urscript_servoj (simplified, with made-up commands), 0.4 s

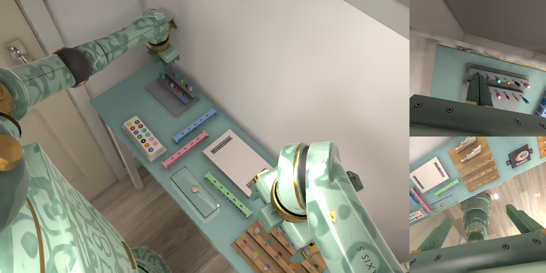R joints 113 31 -103 111 -104 98 -133, 397 -108 368, 0 0 -100, 0 -100 0, 110. L joints 36 40 -12 45 67 -88 19, 483 554 62, 14 2 -99, 24 -97 1, 0. Torso joints 439. Base. Camera 211 -182 932, 25 43 -87, 87 -48 1
right: servoj([1.9787, 0.5448, -1.8035, 1.9439, -1.8235, 1.7106, -2.3201])
right: rq_move(0)
left: servoj([0.6339, 0.6944, -0.2072, 0.7932, 1.1720, -1.5283, 0.3377])
left: rq_move(255)
set_torso([0.439])
set_base([0.000, 0.000, 0.0000])

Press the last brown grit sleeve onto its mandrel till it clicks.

right: servoj([1.9768, 0.5293, -1.8045, 1.9239, -1.8208, 1.7136, -2.3270])
left: servoj([0.6894, 0.6591, -0.2297, 0.6481, 1.1291, -1.4363, 0.2451])
left: rq_move(243)
set_base([0.000, 0.000, -0.0002])
